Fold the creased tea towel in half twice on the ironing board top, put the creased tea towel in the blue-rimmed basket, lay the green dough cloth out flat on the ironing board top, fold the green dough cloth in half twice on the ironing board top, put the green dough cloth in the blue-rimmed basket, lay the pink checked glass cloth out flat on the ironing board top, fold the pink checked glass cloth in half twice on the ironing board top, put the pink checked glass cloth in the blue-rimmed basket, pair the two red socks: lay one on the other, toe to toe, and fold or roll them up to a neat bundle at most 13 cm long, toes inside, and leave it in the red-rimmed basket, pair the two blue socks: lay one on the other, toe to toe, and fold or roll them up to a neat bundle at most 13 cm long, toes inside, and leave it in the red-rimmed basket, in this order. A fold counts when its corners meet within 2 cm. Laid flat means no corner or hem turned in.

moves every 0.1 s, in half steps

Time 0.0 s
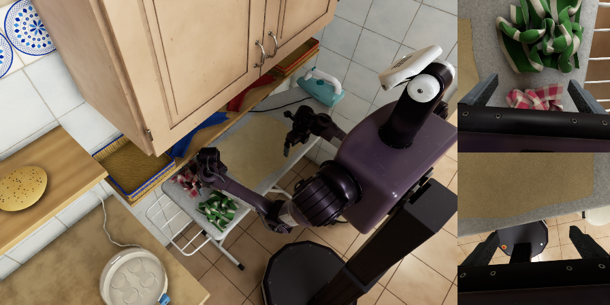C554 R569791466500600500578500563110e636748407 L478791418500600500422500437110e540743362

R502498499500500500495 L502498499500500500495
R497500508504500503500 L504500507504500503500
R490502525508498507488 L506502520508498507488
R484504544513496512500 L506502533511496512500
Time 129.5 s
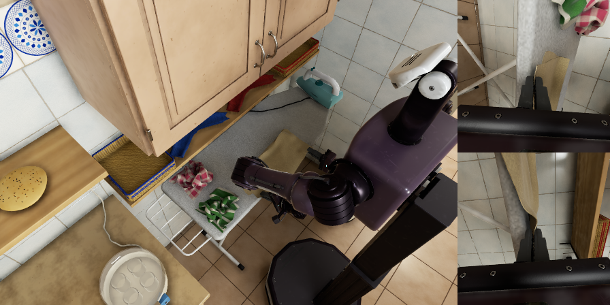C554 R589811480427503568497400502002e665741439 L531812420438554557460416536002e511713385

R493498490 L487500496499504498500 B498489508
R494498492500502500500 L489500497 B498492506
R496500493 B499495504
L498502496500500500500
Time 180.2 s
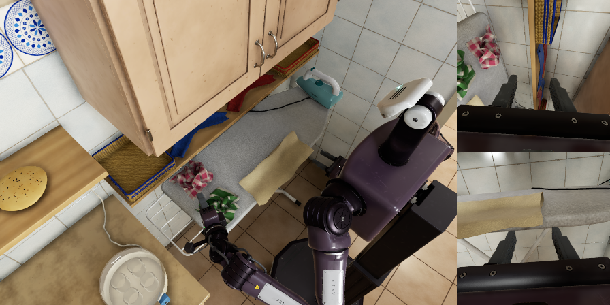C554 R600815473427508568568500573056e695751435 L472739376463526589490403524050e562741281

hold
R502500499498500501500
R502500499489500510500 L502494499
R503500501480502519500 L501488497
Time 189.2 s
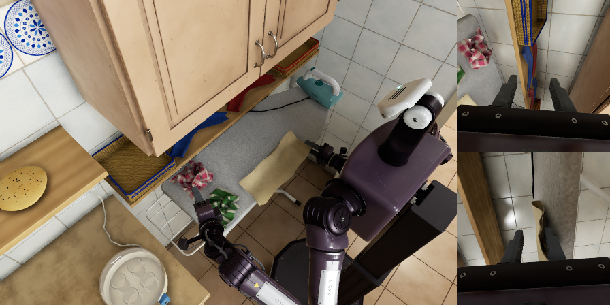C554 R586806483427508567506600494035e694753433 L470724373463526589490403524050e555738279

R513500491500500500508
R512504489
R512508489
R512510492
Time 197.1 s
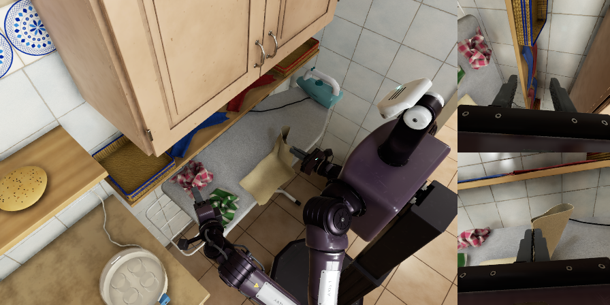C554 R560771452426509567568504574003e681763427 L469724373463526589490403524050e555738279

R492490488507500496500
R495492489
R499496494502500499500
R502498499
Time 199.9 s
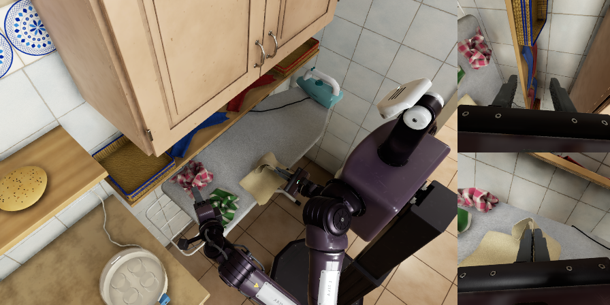C554 R543783433427513567556456570003e663770413 L469724373463526589490403524050e555738279

R488516486512496485500
R491516487512498485500
R491514487512498487500e478504496
R490514485512498487500
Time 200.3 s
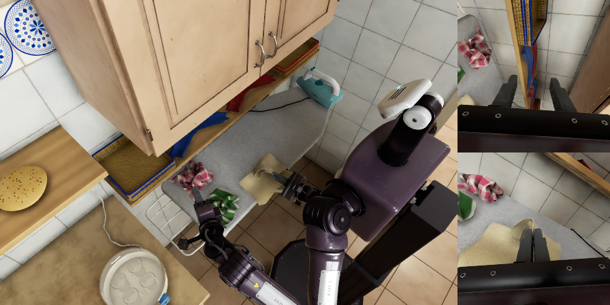C554 R540787430427515567549444566003e659771412 L469724373463526589490403524050e555738279

R491516487512496485500
R492514488512496485500
R492514488513496486500
R493514490513496486500
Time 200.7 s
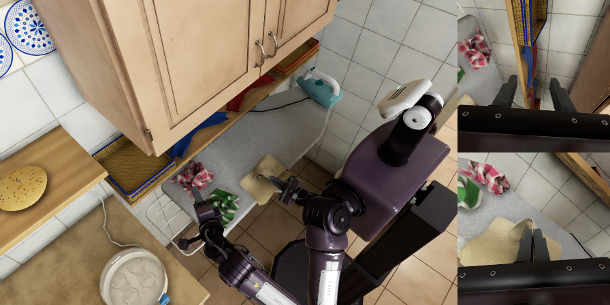C554 R538791427427517566541432561002e655772410 L469724373463526589490403524050e555738279

R493512490512496485500
R495514489512498485500
R495514489513498486500
R493512490512496487500
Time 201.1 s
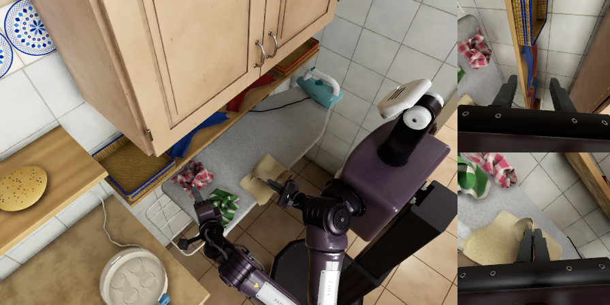C554 R536794425428518567531422555002e652772409 L469724373463526589490403524050e555738279

R493512490511496486500
R495514491512496485500
R496514493513496486500
R496510493512496489500
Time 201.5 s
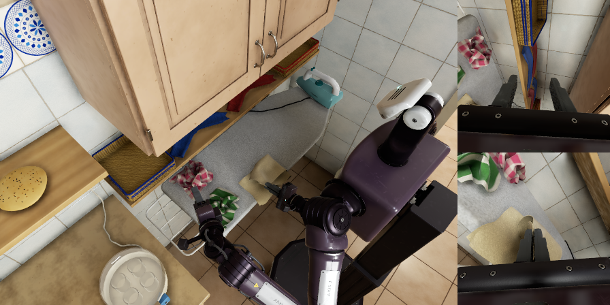C554 R534797423428520566521415548003e650772408 L469724373463526589490403524050e555738279

R497508495509498491500
R498508496507498492500
R501506497505498493500
hold
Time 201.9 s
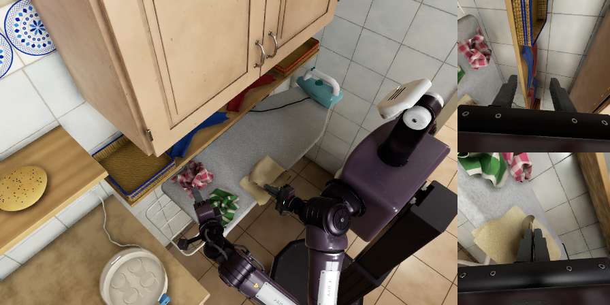C554 R533799422428521566514411543003e648772408 L469724373463526589490403524050e555738279

R502498499
hold
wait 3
R503496501499500503500
R505492502496502509500
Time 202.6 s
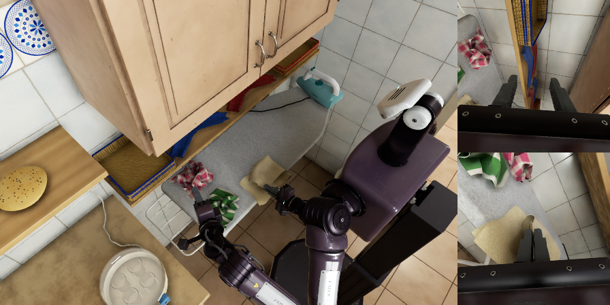C554 R533799422428520566515411544003e648772408 L469724373463526589490403524050e555738279

R506490504493502513500
R506488504490502516500
R507486505488502517500
R508484507488502517500
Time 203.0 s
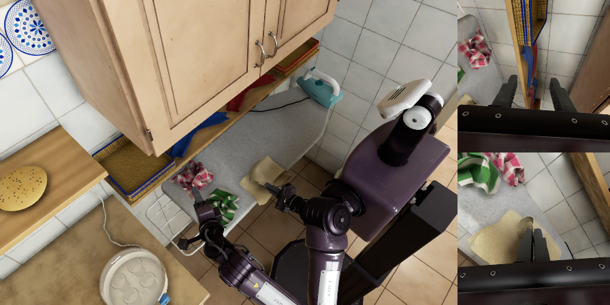C554 R533796423427517566525417550003e650772408 L469724373463526589490403524050e555738279

R507484510489504519500
R508482512488504520500
R510482511488502520500e505502511
R510482511489502519500
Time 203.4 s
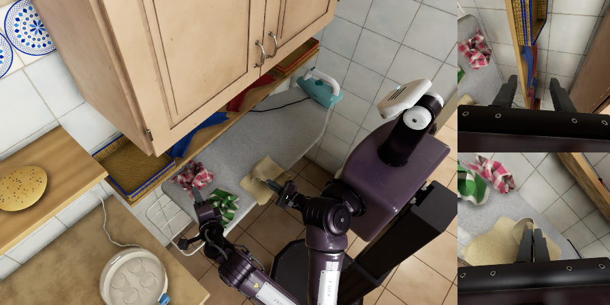C554 R535793425426513566538426556002e652772410 L469724373463526589490403524050e555738279

R509482513489504519500
R509482513487504518500
R511482512488502517500
R512482514489502519500
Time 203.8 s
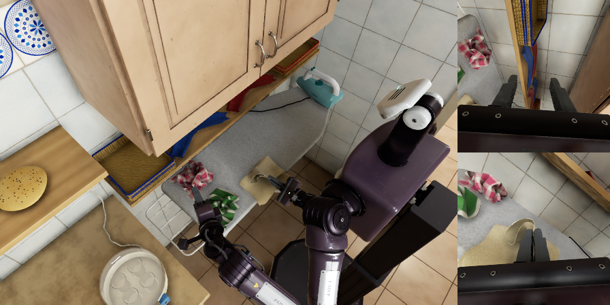C554 R536789428426509567548438561002e654772411 L469724373463526589490403524050e555738279

R513480516488502520500
R511480517488502520500
R511480517488502520500
R512478519488500517500
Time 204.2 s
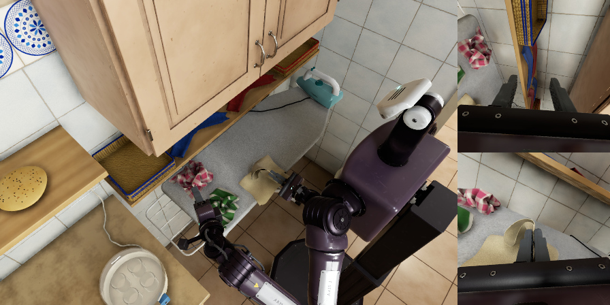C554 R538785432426504568558452566002e657772412 L469724373463526589490403524050e555738279

R514478522488500517500
R514478524488500520500
R514478524488500520500
R514478527488500517500
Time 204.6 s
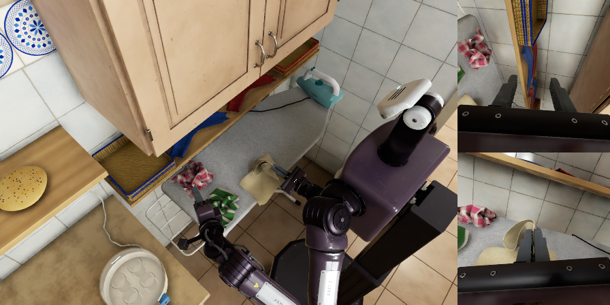C554 R541780437426500567563467570003e661771416 L469724373463526589490403524050e555738279

R515476529488500517500
R514478527488500517500
R513482520491500513500
R511486517495502512500
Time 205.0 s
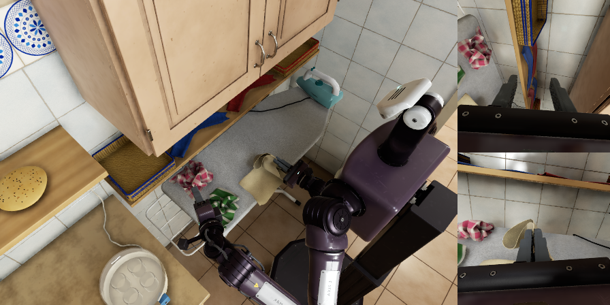C554 R543776443426497567566480572003e665770419 L469724373463526589490403524050e555738279

R507492510496502506500
hold
hold
hold
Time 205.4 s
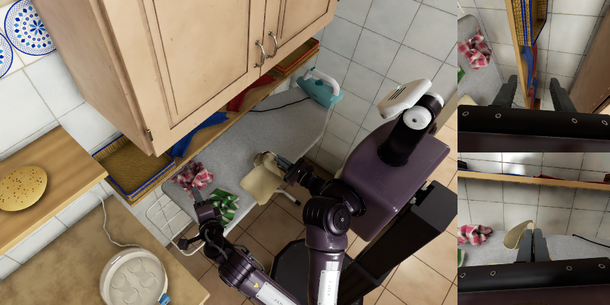C554 R544775444427496568567483572003e665770419 L469724373463526589490403524050e555738279

R498502496502500499500
R493506495505500497500
R489508492507500496500e481504503
R486508489509500495500
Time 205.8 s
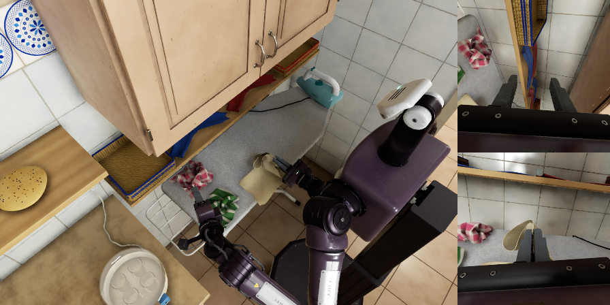C554 R542776443427495568567479571003e663771419 L469724373463526589490403524050e555738279

R482512487512500492500
R481514485513500491500
R481516485513500491500
R481516485513500491500
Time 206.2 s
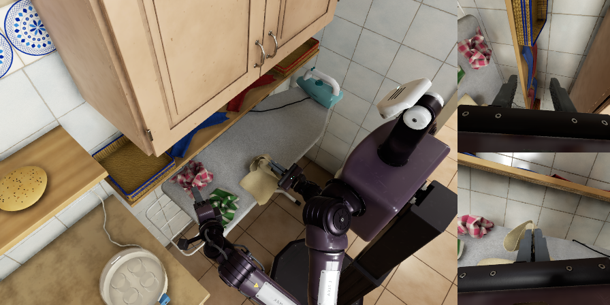C554 R537779440426494567565468568003e657772417 L469724373463526589490403524050e555738279

R482518482512500489500
R482520482513498486500
R482520482515496486500
R482522482515496486500
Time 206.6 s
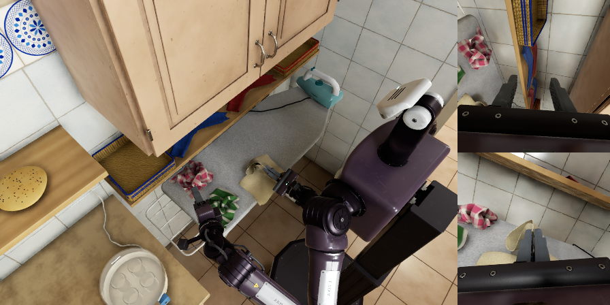C554 R532784436425494566561454565003e652772415 L469724373463526589490403524050e555738279

R482522482514496484500
R483520484514496484500
R486520485512496485500
R488520486512496483500
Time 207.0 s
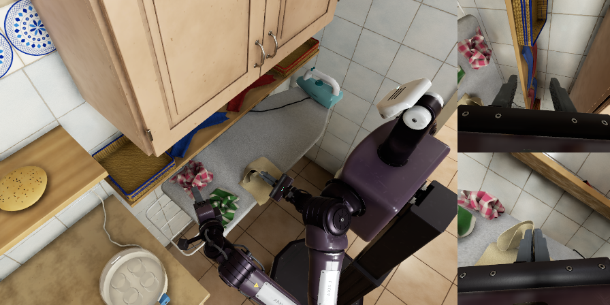C554 R528789432422496563553441561002e649773415 L469724373463526589490403524050e555738279

R488518486512496483500
R489518488512496483500
R490516489512498483500
R492516488512498483500
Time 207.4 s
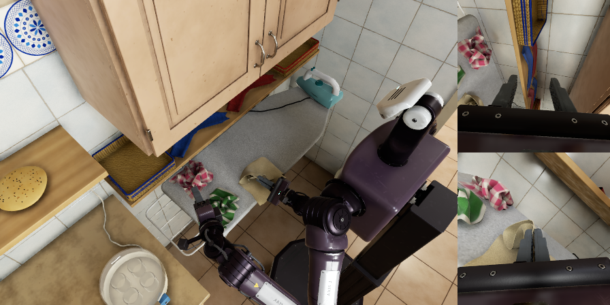C554 R525793429421501561542429556002e646773414 L469724373463526589490403524050e555738279

R492514488512498483500
R493516490511498481500
R495514491512496480500
R498514492513496482500
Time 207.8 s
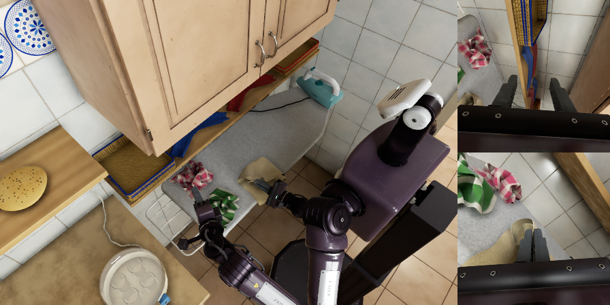C554 R523797427420507560530419550003e644773414 L469724373463526589490403524050e555738279

R498514492512498483500
R498512492511498481500
R500512491512496483500
R503512489512496483500
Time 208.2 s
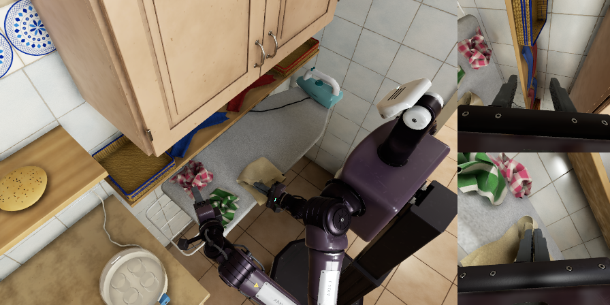C554 R522800425420512559517411543003e643773414 L469724373463526589490403524050e555738279

R506510490511498481500
R506510490509498482500
R507512487510496484500e495500503
R509512487512496483500e495500503
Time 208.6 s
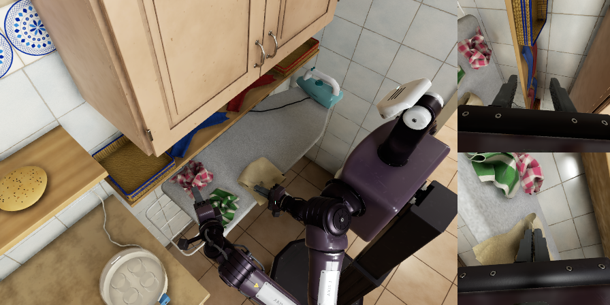C554 R523803423421519558504407535003e642773414 L469724373463526589490403524050e555738279

R510510488511496481500
R511510486512496483500
R515512486514498484500
R516512487514500484500
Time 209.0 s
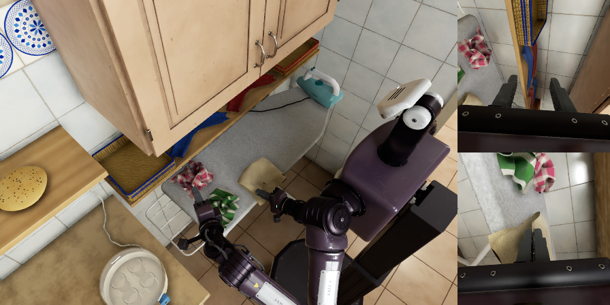C554 R525806420422524558490404526003e642773413 L469724373463526589490403524050e555738279

R514510488513500486500
R514510488511498490500
R513508491509498491500
R511506495508500494500
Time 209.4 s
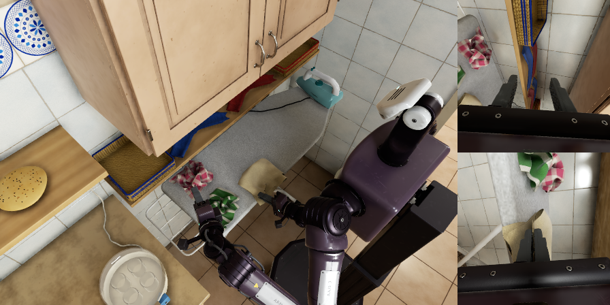C554 R527808417424526560481403518003e642772412 L469724373463526589490403524050e555738279

R507502496
hold
hold
hold
R505500497
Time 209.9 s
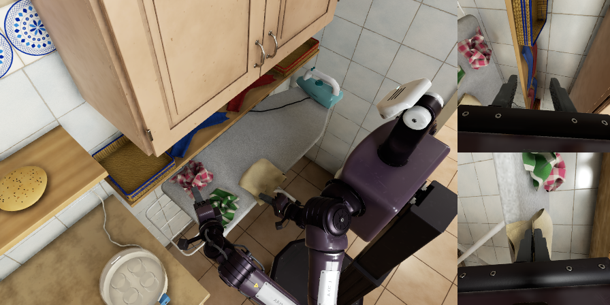C554 R528809417424525560480403516003e642772411 L469724373463526589490403524050e555738279

R507502492
R509502491
R509500491
R509500491
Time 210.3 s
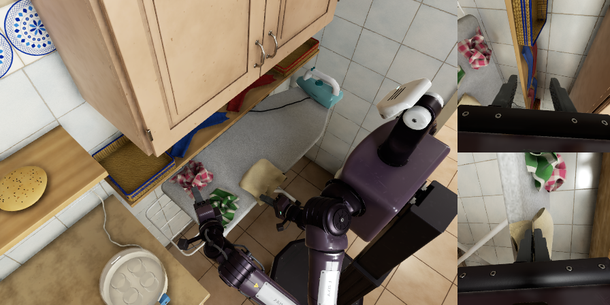C554 R529809415424525560480403516003e642772410 L469724373463526589490403524050e555738279

R509502491
R509502491
R509502491
hold
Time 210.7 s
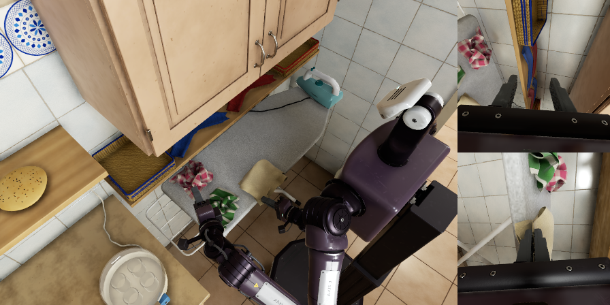C554 R531810413424525560480403516003e643772409 L469724373463526589490403524050e555738279

hold
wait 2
R501498502
R499498503500500500510
R499498503500500500507
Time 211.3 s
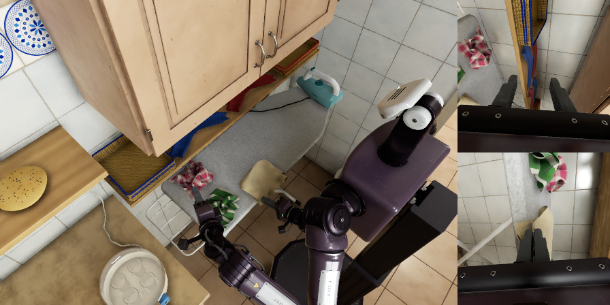C554 R530810413424525560480403516003e643772409 L469724373463526589490403524050e555738279

hold
hold
hold
hold
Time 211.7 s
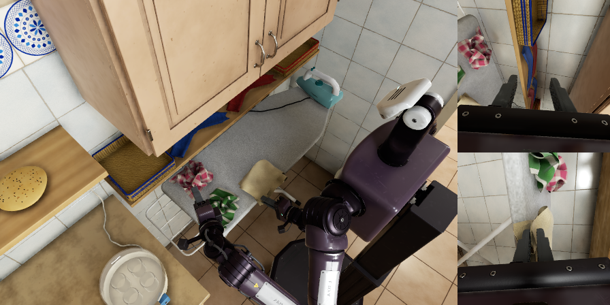C554 R530810414424525560480403516009e643772409 L469724373463526589490403524050e555738279

R502498499500500500506
R502496499
hold
R504498500
hold
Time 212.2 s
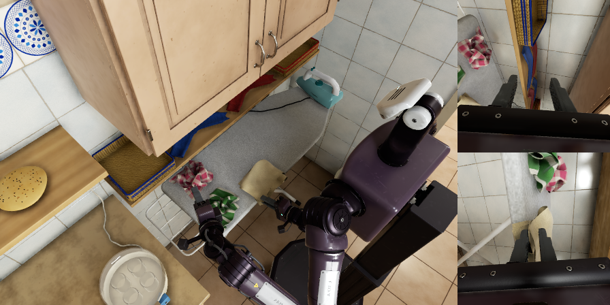C554 R530810413425526560480403516015e643772409 L469724373463526589490403524050e555738279

R504498498
hold
hold
hold
R509496495
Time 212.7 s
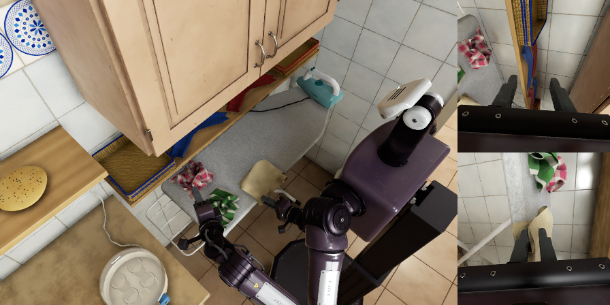C554 R530809413425526560480403516015e643772409 L469724373463526589490403524050e555738279

R516492487500498500500
R521490485
R522492486500498500506
R521494489e522498491
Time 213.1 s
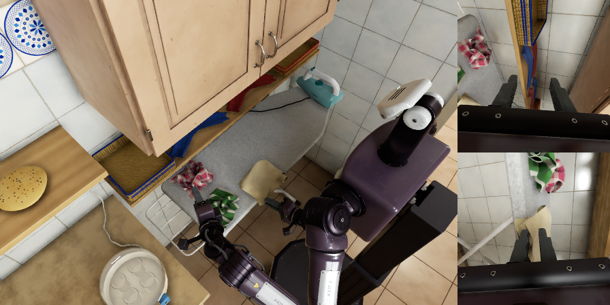C554 R534808410424526559479403516015e646772409 L470724373463526589490403524050e555738279

R521496494501498502517e523498488
R522496495
R525496501500498500512
R527498504
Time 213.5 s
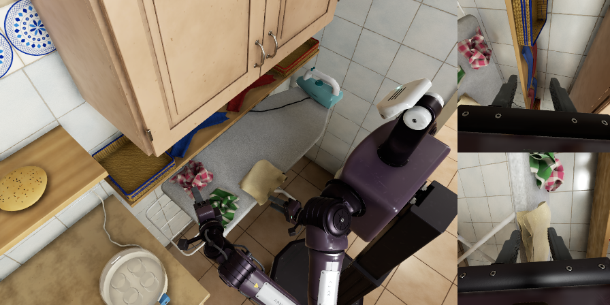C554 R539807409423526558479403516043e651772408 L469724373463526589490403524050e555738279

R528500506500500500507
R526500507
R521498510500498500500e524498503
R513498507
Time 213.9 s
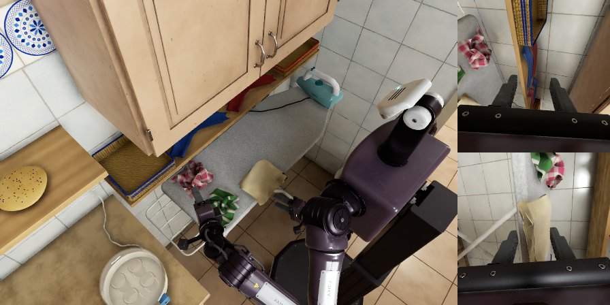C554 R544807411422526557479403516050e657772410 L469724373463526589490403524050e555738279

hold
hold
hold
R502494499 L503494501
R503484501e496484497 L503484501e499482498
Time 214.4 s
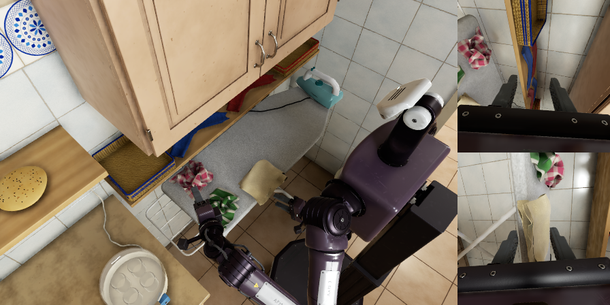C554 R544806411422526557479403515050e658771410 L469723373463526589490403524050e555738279

R503470501e496466497 L504468500e502464499
R503456501e497458499 L504456500e500456500
R503446501e500458500 L504446500e495456498
R503450501e499460498 L503448501e495458498
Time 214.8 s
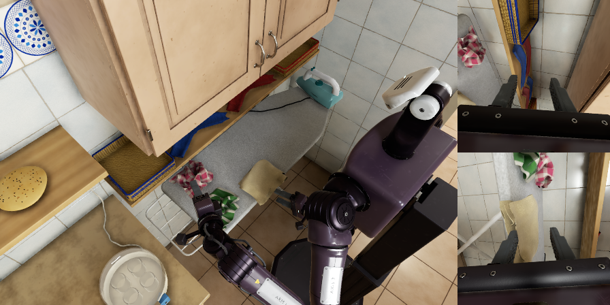C554 R544796411422526557479403515050e658763411 L470713373463526589490403524050e554729279

R502460499e498460496 L503458501e497460499
R502462499e496462497 L502460499e500462500
R503460501e497462499 L502460499e500462500
R503460501e499460498 L504460500e500460500
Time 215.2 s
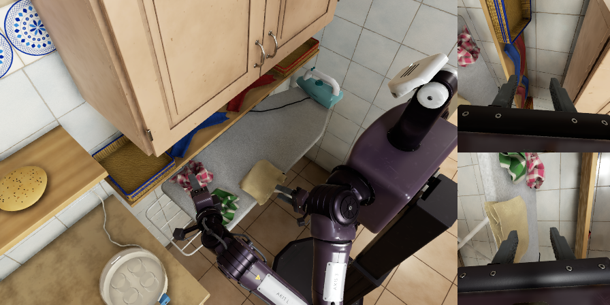C554 R544787411422526557479403515050e658754411 L469704373463526589490403524050e554721279

R503462501e496460497 L504462500e502460499
R503470501e496460497 L504468500e504462500
R503484501e495472496 L503482501e504474500
Re496490497
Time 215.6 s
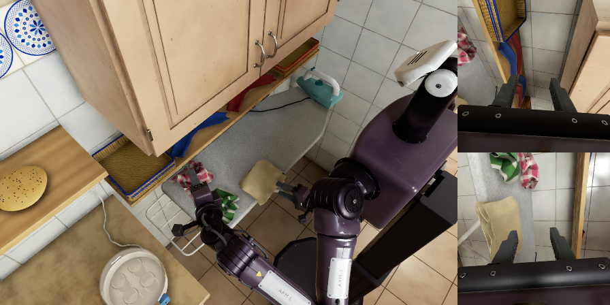C554 R544782411422526557479403515050e658746410 L469699373463526589490403524050e555713279

R502498499
hold
hold
R508498507 L510508502
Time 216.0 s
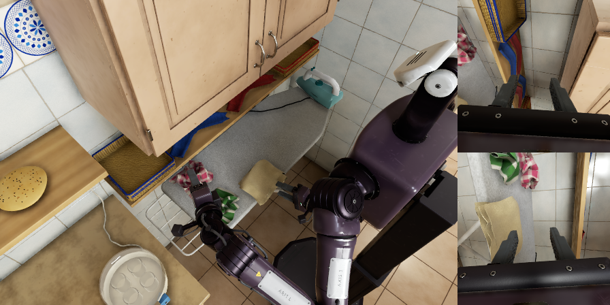C554 R544782411422526557479403515050e657746410 L469699373463526589490403524050e555713279

R513498512500502500500 L517518503501500502500
R518496518 L521528503
R520496521497502499500 L525536501501498502504
R523496527496502497500 L530544502e551524517
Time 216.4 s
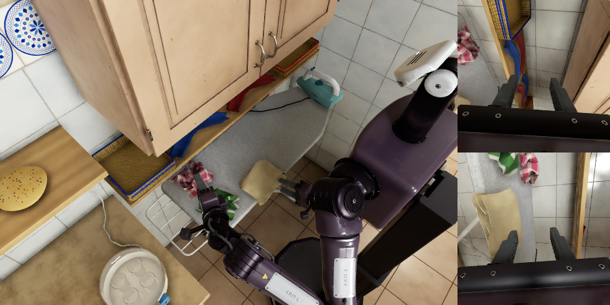C554 R547782415423527558479404517050e660746413 L474707373462525589491403523050e562715280

R527496531498504496504 L534552505503498501500e555540533
R528498533499504498500 L535554507503498501500e560536534
R528498533497504499500 L537554506503498501509e560518525
R529496535496504497500 L537556506503498501500
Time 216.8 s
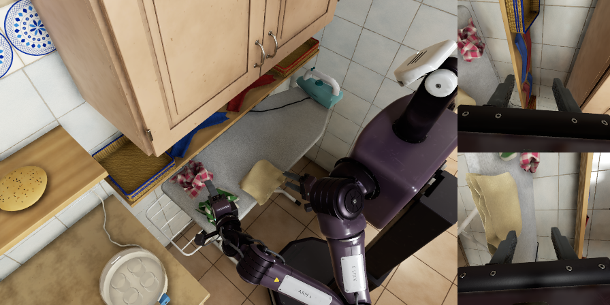C554 R553782423426530560477405519054e666745417 L481719374460522589491403521059e575722287

R529498535 L537556506501498502500
R529498535499502498500 L536554509501498502500
R529498535498504496506 L537556510503498501504
R529498535498504496500 L535554511503496501500
